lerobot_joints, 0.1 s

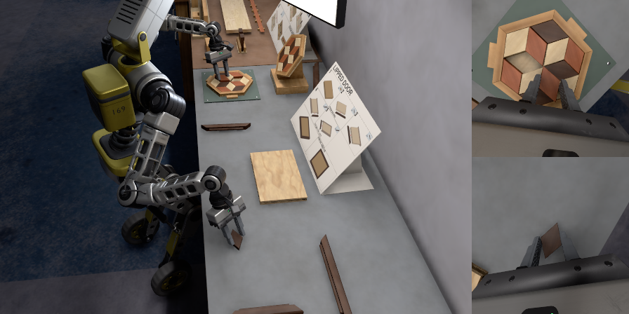R joints -46 18 80 126 -139 96 33, 57 -604 865, 8 -42 -90, -98 -20 0, 37. L joints 84 44 -89 90 -81 73 -44, 492 153 888, 1 -32 -95, -100 -4 0, 37. Torso joints 372. Base. Camera -359 -1220 1897, 41 60 -69, 83 -56 0
{"right_j1.pos": -45.8, "right_j2.pos": 17.8, "right_j3.pos": 80.4, "right_j4.pos": 125.8, "right_j5.pos": -138.6, "right_j6.pos": 96.5, "right_j7.pos": 32.9, "right_grip.pos": 34, "left_j1.pos": 84.3, "left_j2.pos": 44.0, "left_j3.pos": -89.2, "left_j4.pos": 90.4, "left_j5.pos": -81.3, "left_j6.pos": 73.0, "left_j7.pos": -43.5, "left_grip.pos": 34, "t1.pos": 371.8, "forward.pos": 0.0, "left.pos": 0.0, "turn_left.pos": 0.0}

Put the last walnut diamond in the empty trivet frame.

{"right_j1.pos": -45.7, "right_j2.pos": 17.8, "right_j3.pos": 80.3, "right_j4.pos": 125.7, "right_j5.pos": -138.6, "right_j6.pos": 96.4, "right_j7.pos": 32.9, "right_grip.pos": 29, "left_j1.pos": 82.1, "left_j2.pos": 45.8, "left_j3.pos": -87.8, "left_j4.pos": 90.2, "left_j5.pos": -79.3, "left_j6.pos": 70.5, "left_j7.pos": -46.6, "left_grip.pos": 29, "t1.pos": 371.7, "forward.pos": 0.0, "left.pos": 0.0, "turn_left.pos": 0.0}
